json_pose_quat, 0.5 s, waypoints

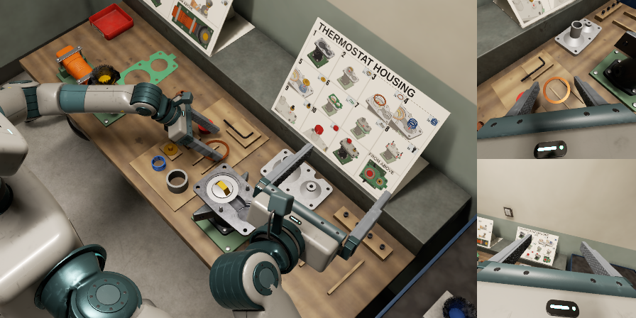R 460 -383 1483, 95 12 -29, 13 -99 0, 128. L 621 103 893, 46 -47 -75, -62 -78 11, 91. Base. Camera 32 -588 2234, 38 38 -84, 71 -70 0
{"right": {"position": [0.460, -0.383, 1.483], "rotation": [0.037, -0.802, -0.053, -0.594], "gripper": 0.128}, "left": {"position": [0.621, 0.103, 0.893], "rotation": [0.162, 0.890, -0.290, 0.313], "gripper": 0.091}, "base": [0.000, 0.000, 0.000]}

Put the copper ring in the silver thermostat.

{"left": {"position": [0.625, 0.105, 0.873], "rotation": [0.197, 0.892, -0.277, 0.297]}}
